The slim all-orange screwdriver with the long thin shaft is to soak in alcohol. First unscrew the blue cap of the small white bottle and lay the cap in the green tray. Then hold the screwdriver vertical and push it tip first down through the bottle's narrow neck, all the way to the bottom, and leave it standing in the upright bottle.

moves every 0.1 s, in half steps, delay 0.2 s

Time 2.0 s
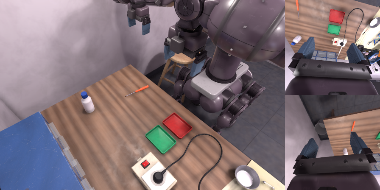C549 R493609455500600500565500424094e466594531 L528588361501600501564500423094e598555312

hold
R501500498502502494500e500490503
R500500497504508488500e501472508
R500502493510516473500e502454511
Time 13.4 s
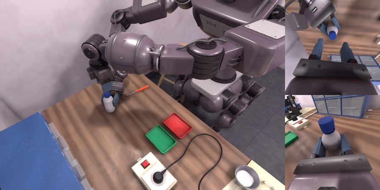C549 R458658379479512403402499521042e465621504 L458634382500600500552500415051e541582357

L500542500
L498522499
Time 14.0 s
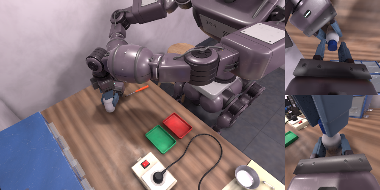C549 R458658379479512403402499521042e465621504 L458645382500600500552500415026e541587358

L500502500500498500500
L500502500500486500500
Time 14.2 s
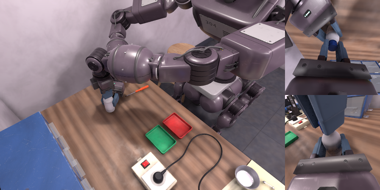C549 R458658379479511403402499521042e466622504 L458645382500600500552500415024e541587358

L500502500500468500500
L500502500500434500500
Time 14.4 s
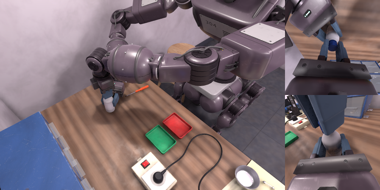C549 R458658379480511403402499520042e466622505 L458645382500600500554500416024e541587358

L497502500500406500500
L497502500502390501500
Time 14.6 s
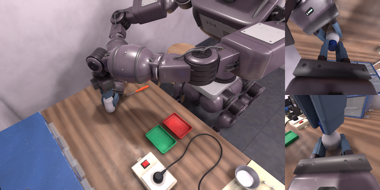C549 R458658379480511403402499520042e466622505 L458645382500600500569500428024e541587358

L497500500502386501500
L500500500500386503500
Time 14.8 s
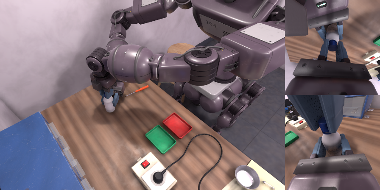C549 R458658379480511403402500520042e466622505 L458645382500600500591500459024e541587358

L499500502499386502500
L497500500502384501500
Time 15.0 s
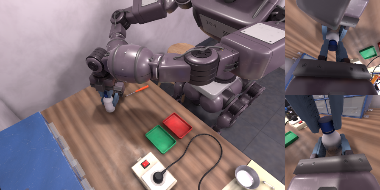C549 R458658379479511403402499521042e466622505 L458645382500600500600500498024e541587358

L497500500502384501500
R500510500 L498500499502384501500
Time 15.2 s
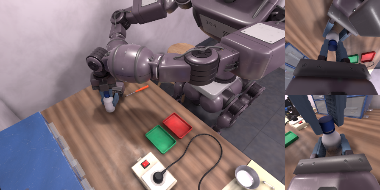C549 R458658379479511403402500521042e466622505 L458645382500600500593500537024e541587358

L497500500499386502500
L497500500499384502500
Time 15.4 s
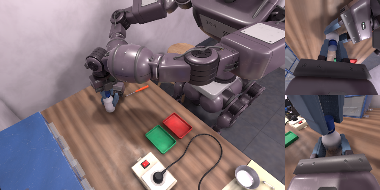C549 R458658379479511403402500521042e466622505 L458645382500600500570500571024e541587358

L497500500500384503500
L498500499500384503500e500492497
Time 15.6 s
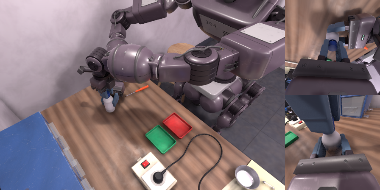C549 R458658379479511403402500521042e466622505 L458645382500600500537500593024e541587358

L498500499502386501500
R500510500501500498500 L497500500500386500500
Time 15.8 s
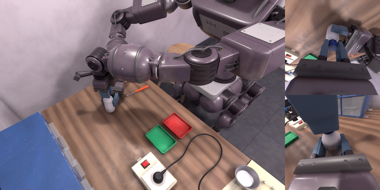C549 R458658379479512403402500521042e465622504 L458644382500600500497500600024e541586358

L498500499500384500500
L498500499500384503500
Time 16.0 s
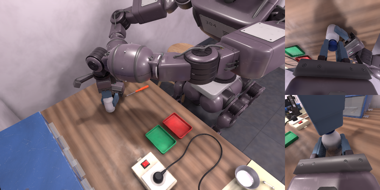C549 R458658379479512403402500521042e465621504 L458644382500600500458500591024e541586358

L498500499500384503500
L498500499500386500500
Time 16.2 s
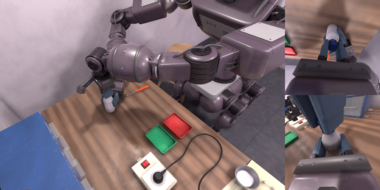C549 R458658379479512403402500521042e465621504 L458644382500600500426500567024e541586358

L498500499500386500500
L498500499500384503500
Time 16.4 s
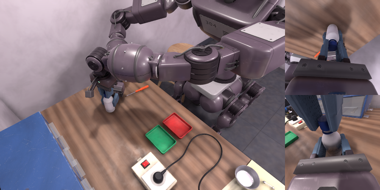C549 R458658379479512403402500521042e465621504 L458644382500600500405500532024e541586358

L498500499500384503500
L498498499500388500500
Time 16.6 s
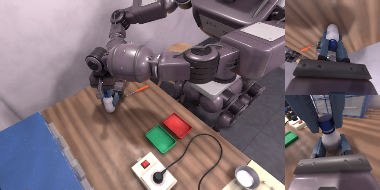C549 R458658379479512403402499521042e465621504 L458644382500600500400500492024e541586358

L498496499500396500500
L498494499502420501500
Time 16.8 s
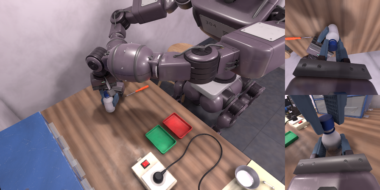C549 R458658379479512403402499521042e465621504 L458644382500600500411500454024e541585358

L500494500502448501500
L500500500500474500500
